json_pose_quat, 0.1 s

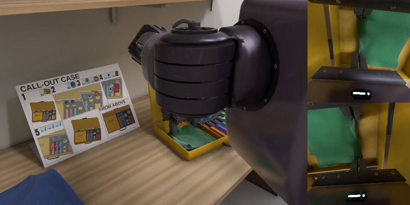R 636 -71 802, 5 7 -100, 96 27 7, 3. L 604 35 807, 7 -4 -100, -96 -26 -5, 3. Base. Camera -205 363 1365, 86 -26 -44, -29 -96 0
{"right": {"position": [0.636, -0.071, 0.802], "rotation": [0.000, -0.602, -0.797, -0.042], "gripper": 0.003}, "left": {"position": [0.604, 0.035, 0.807], "rotation": [0.003, -0.794, 0.606, -0.039], "gripper": 0.003}, "base": [0.000, 0.000, 0.000]}

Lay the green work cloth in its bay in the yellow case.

{"right": {"position": [0.637, -0.071, 0.802], "gripper": 0.024}, "left": {"position": [0.604, 0.035, 0.806], "rotation": [0.003, -0.794, 0.606, -0.040], "gripper": 0.023}}
